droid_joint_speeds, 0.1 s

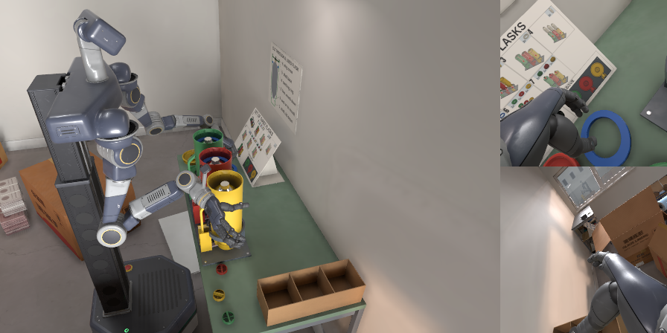R joints -34 -13 37 126 128 70 -43, 422 -411 1031, 90 -31 -31, -34 -94 -5, 96, tips 16 -26 115, 21 120 115, 4 120 116, -12 120 113, -28 116 94. L joints 58 42 -53 41 69 -51 -62, 535 432 716, -2 -4 -100, -94 34 0, 44, tips 15 -18 125, 24 -76 126, 6 -76 126, -10 -40 66, -21 -39 60. Torso joints 611. Base. Camera 218 -1157 1779, 23 79 -57, 96 -26 2

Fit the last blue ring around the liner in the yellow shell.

[0.00, -0.01, 0.00, 0.00, 0.00, 0.00, 0.00, 0.00, 0.000, 0.000, 0.000, 0.000, 0.000, 0.000, 0.000, 0.000, 0.000, 0.000, 0.000, 0.000, 0.000, 0.000, 0.000, -0.26, -0.07, 0.21, -0.57, 0.18, 0.47, -0.42, 0.54, 0.000, 0.000, 0.000, 0.000, 0.000, 0.000, 0.000, 0.000, 0.000, 0.000, 0.000, 0.000, 0.000, 0.000, 0.000, 0.000, 0.000, 0.000, 0.00]
